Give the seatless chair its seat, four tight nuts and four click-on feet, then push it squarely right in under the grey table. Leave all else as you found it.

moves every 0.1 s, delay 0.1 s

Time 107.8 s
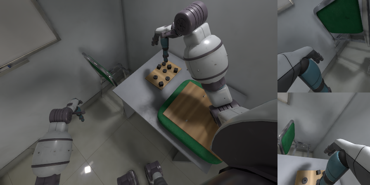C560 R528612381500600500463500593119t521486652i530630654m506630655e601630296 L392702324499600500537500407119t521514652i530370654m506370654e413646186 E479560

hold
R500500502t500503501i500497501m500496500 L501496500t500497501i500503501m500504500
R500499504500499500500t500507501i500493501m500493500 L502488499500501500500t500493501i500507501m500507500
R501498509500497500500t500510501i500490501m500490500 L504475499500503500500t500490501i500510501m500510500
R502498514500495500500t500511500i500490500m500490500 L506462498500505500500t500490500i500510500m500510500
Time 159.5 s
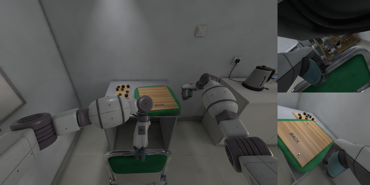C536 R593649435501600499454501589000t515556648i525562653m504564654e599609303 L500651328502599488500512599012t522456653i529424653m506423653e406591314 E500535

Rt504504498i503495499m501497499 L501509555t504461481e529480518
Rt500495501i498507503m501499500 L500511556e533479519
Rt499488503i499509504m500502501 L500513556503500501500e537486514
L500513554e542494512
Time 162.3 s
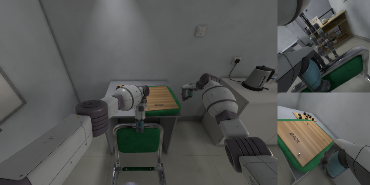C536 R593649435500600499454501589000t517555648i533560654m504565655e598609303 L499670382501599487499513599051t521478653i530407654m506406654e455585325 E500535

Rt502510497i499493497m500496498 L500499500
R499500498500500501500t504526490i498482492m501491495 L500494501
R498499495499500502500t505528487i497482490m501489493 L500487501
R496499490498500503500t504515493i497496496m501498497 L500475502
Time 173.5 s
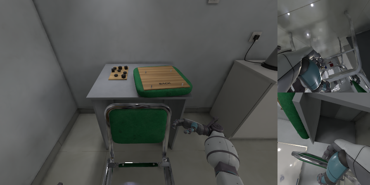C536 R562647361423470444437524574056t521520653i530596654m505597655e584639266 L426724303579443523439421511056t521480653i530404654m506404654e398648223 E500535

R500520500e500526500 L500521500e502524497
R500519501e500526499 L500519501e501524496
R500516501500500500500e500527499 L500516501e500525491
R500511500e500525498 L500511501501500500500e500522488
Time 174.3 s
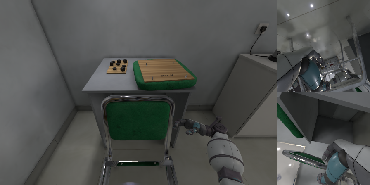C536 R562642356423470444437524574056t521520653i530596654m505597655e584640260 L426718298579443522440421510056t521480653i530404654m506404654e399648213 E500535

hold
hold
Lt516492501i501488500m500496501
Lt549469493i502465496m500481503
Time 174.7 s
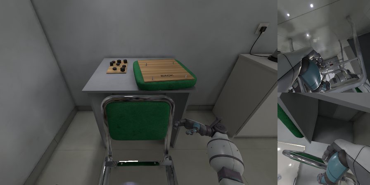C536 R562642356423470444437524574056t521520653i530596654m505597655e584640260 L426719298579443523440421510056t522480653i530404654m506403654e399648213 E500535

Lt564442474i505438481m500439494
Lt548423454i506438470m501420476
Lt503421444i505459473m501435470
Lt484448462i503482484m501468477
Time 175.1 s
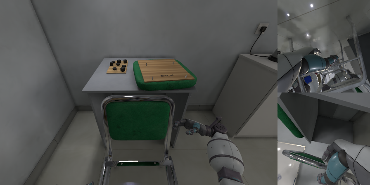C536 R562642356423470444437524574056t521520653i530596654m505597655e584641260 L426719298579443523439421510058t595411619i536335632m506330643e399648213 E500535

Lt485478484i501493492m500492492
Lt495494496i500505503m500503502
Lt501502502i498532516m500523515
Lt502504503i496558514m500553519
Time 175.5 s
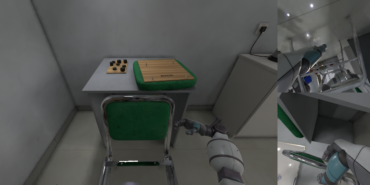C536 R562642356423470444437524574056t521520653i530596654m505597655e584641260 L426719298579443523439421510032t578375593i537329625m506316631e399648213 E500535

Lt509507503i497559500m500565508
Lt503503503i498538494m500551496
Lt502502502
Lt500502502i500506498m500511495
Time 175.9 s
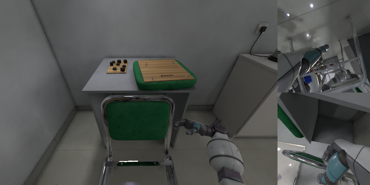C536 R562642356423470444437524574056t521520653i530596654m505597655e584641260 L426719298579443523439421510000t583380597i533395632m506387642e399648213 E500535

Lt502502501i500503498m500506496
Ri500501500 Lt500501500
Rt516508501i501512500m500504501
Rt549531493i502535496m500521504
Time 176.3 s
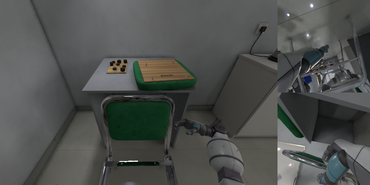C536 R562642356423470444437524574056t522520653i530597654m505597655e584641260 L426719298579443523439421510000t583382598i533399630m506395637e399648213 E500535

Rt564558474i505561481m500556496
Rt548577454i506562470m501575479
Rt503579444i505541473m501566467
Rt484552462i503518484
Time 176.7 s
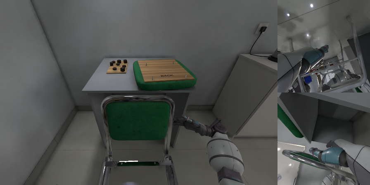C536 R562642356423470444437524574056t595589619i535665632m506666645e584640260 L426719298579443523439421510000t583382598i533399630m506395637e399648213 E500535

Rt486522484i501507492
Rt495505496i500495503m500499500
Rt501498502i498469516m500478515
Rt504495504i497443514m500446521
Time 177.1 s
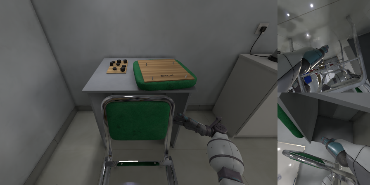C536 R562642356423470444437524574035t577625593i537674623m506688627e584640260 L426719298579443523439421510000t583382598i533399630m506395637e399648213 E500535

Rt506494504i497441501m501434510
Rt505495503i498462494m501447497
Rt503497501
Rt501498501i500493497m500489495
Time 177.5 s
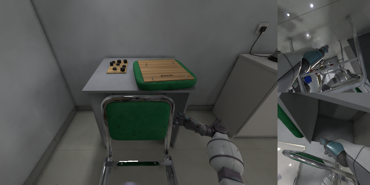C536 R562642356423470444437524574000t582619598i533605632m507613642e584641260 L426719298579443523439421510000t583382598i533399630m506395637e399648213 E500535

Rm500494496
R499501500 L501501500
R497508500e504499499 L505505501
R493517501e509498498 L511509501
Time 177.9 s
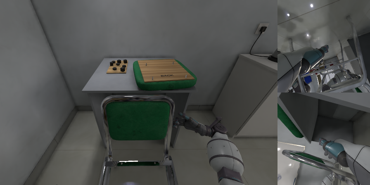C536 R561642356423470444437524574000t583618598i533600630m507605637e584641260 L427719298579443523440421510000t583382598i533399630m506395637e399648213 E500535

R487530501e513496500 L519514501
R482540501e506496504 L526516501
R477540498 L530507504500500499500
R473532494 L531496506
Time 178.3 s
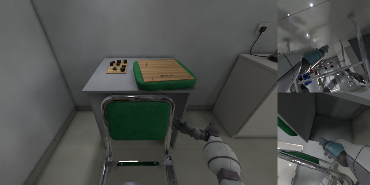C536 R555656356423470444437523574000t583618598i533600630m507605637e588639261 L435725299578442522439421510000t583382598i533399630m506395637e404650217 E500535

R470514486500499499500 L528486507
R469499480500497500500 L525483507
R471491479500495501500 L521483506
R475490481500493501500e496508486 L518485505
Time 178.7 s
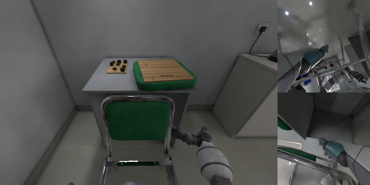C536 R543660350425470442435523572000t583618598i533600630m507605637e582643256 L447719302578442522439422510000t583382598i533399630m506395637e408652211 E500535

R481491482500491501500e506503491 L516487505
R485492483500491501500e511500495 L515487505
R490493485500492501500e511498497 L512487504
R495494487500493501500e510498498 L509487504
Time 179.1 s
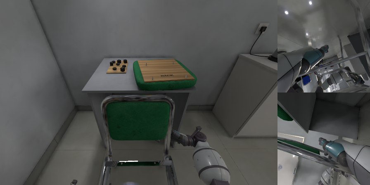C536 R536656342433469433426522564000t583618598i533600630m507605637e583645251 L453713304578442522439422510000t583382598i533399630m506395637e410653205 E500535

R499495488500494501500e510498498 L505489503
R502496490499495501500i500495498m500494498e511497498 L502490503i500505498m500505498
R502497492499496501500i499484492m500482491e511496499 L500491503i499516492m500517491
R502498494500497501500i499484491m500482491e510497500 L500493502i499516491m500517491
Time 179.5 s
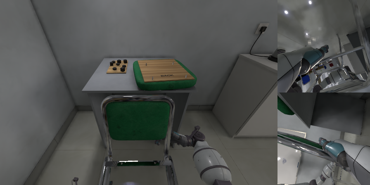C536 R536654337439468428421522557000t583618598i533597628m507601636e587644250 L455709306578442522439422510000t583382598i533403629m506399636e410653202 E500535

R500499497i499486490m500484489e508498500 L501496501i500514490m501516489
R498499499i500488489m500487488e507498500 L502499500i500512489m501514488
R498499499i500489488m500488487e505498500 L503500500i500511488m500512487
R497500499i500491488m500490487 L503501500i500509488m500510487
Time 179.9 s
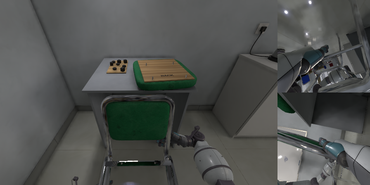C536 R535654335441467426419521555000t583618598i532577614m507579620e590643250 L456707306578442522439422510000t583382598i532423614m507421620e410653201 E500535

R497500500i500499499m500492486 L503501501i500507488m500508486
R498500501i500502503m500492486 L503501501i500508487m500509486
R499500501m500491485 L503500501i500508487m500509485
R497500499i500499499m500496493 L503500500i500499502m500508485
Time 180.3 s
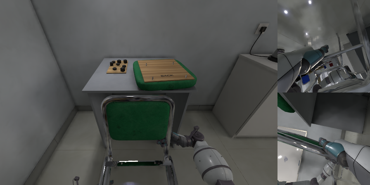C536 R534654335441467426419521555000t583618598i532574611m507567603e591643250 L457707306578442522439422510000t583382598i532434598m507433602e410653202 E500535

R498500500m500500499 L502501500i499500500m500501499
R499501501t498502500i500497497m500499498 L502502500t499499500i500500499m500500499
Rt495503499i500497496m500499497 Lt497498500i500501497m500500498
R500500501t494503499i500496495m500499496 Lt494497499i501501497m500500497
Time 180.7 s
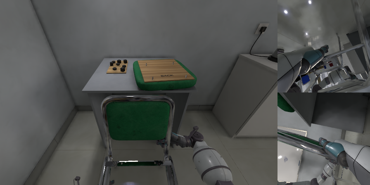C536 R533653335441467426419521556000t582619598i532572608m507564599e590644250 L458708306578442522439422510000t582381598i532435596m507437594e411653202 E500535

R503499502t497501499i500496494m500499495 L498501499t496498500i500501497m500500497
R505498503t496502499i500497494m500499495 L496503498t497499500i500501496m500501496
R505498503t495502499i500497495m500498494 L495503498t497499499i500501496m500500497
Ri500497495m500498494 Lm500500496
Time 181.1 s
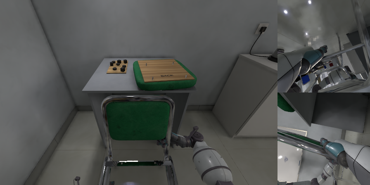C536 R533653335441467426419521555000t576621597i532568602m507563596e590644250 L458708306578442522439422510000t577379598i532436595m507438589e411653202 E500535

Ri500497495m500499494 Lt497499499i500501495m500500496
Rt502499500i500497495m500499494 Lt496499499i500502495m500500495
Rt506497501i500497495m500499494 Li500501495m500500495
R506497505t509496502i500497495m500499494 L497501499i500501495m500500495
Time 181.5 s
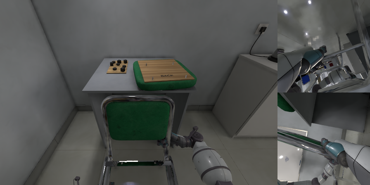C536 R533653335442466426419521555000t574622596i532566600m507562594e590644250 L458707306578442522439422510000t572377596i532439592m507438585e411653202 E500535

R505492505t508496502i500497495m500499494e500492503 L498497499t499500500i500501495m500500495e499493501
R505486504i500498494m500499494e497485503 L499490500i500501495m500499495e502487503
R503478503i500498494m500499494e496477504 L499482501i500500495m500499495e504481504
R502471502m500499494e497473504 L499476501i501500495e503478502
